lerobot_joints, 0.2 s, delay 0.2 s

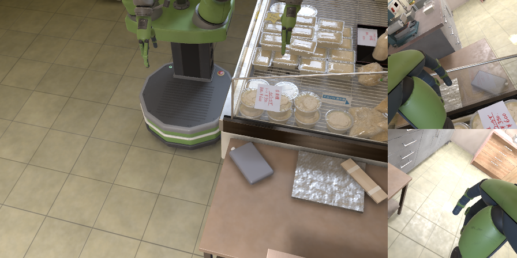R joints -37 29 2 92 -50 47 62, 615 67 1121, 1 5 -100, 100 3 1, 66, tips 15 -16 143, 15 97 144, 6 33 81. L joints 30 -10 -8 113 13 35 -47, 438 551 1098, 2 -4 -100, -100 -10 -2, 66, tips 15 16 143, 15 -97 144, 6 -33 81. Torso joints 432. Camera 1735 566 2183, -59 -19 -79, -23 97 -6
{"right_j1.pos": -36.6, "right_j2.pos": 29.3, "right_j3.pos": 2.4, "right_j4.pos": 91.7, "right_j5.pos": -50.1, "right_j6.pos": 47.4, "right_j7.pos": 62.2, "right_grip.pos": 56, "right_thumb_x.pos": 15.3, "right_thumb_y.pos": -16.1, "right_thumb_z.pos": 143.4, "right_index_x.pos": 15.0, "right_index_y.pos": 97.2, "right_index_z.pos": 143.8, "right_middle_x.pos": 6.3, "right_middle_y.pos": 33.5, "right_middle_z.pos": 80.8, "left_j1.pos": 30.4, "left_j2.pos": -9.9, "left_j3.pos": -8.0, "left_j4.pos": 112.7, "left_j5.pos": 12.9, "left_j6.pos": 35.4, "left_j7.pos": -47.1, "left_grip.pos": 56, "left_thumb_x.pos": 15.3, "left_thumb_y.pos": 16.1, "left_thumb_z.pos": 143.4, "left_index_x.pos": 15.0, "left_index_y.pos": -97.2, "left_index_z.pos": 143.8, "left_middle_x.pos": 6.3, "left_middle_y.pos": -33.3, "left_middle_z.pos": 80.9, "t1.pos": 432.1}

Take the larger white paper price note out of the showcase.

{"right_j1.pos": -29.9, "right_j2.pos": 27.4, "right_j3.pos": 5.4, "right_j4.pos": 95.1, "right_j5.pos": -46.2, "right_j6.pos": 32.8, "right_j7.pos": 58.2, "right_grip.pos": 42, "right_thumb_x.pos": 15.4, "right_thumb_y.pos": -6.1, "right_thumb_z.pos": 143.7, "right_index_x.pos": 15.0, "right_index_y.pos": 77.4, "right_index_z.pos": 143.8, "right_middle_x.pos": 6.3, "right_middle_y.pos": 33.3, "right_middle_z.pos": 81.2, "left_j1.pos": 37.1, "left_j2.pos": -15.6, "left_j3.pos": -2.4, "left_j4.pos": 122.9, "left_j5.pos": 9.8, "left_j6.pos": 26.6, "left_j7.pos": -26.7, "left_grip.pos": 41, "left_thumb_x.pos": 14.9, "left_thumb_y.pos": 5.6, "left_thumb_z.pos": 143.7, "left_index_x.pos": 15.0, "left_index_y.pos": -77.4, "left_index_z.pos": 143.8, "left_middle_x.pos": 6.3, "left_middle_y.pos": -33.6, "left_middle_z.pos": 81.5, "t1.pos": 432.1}
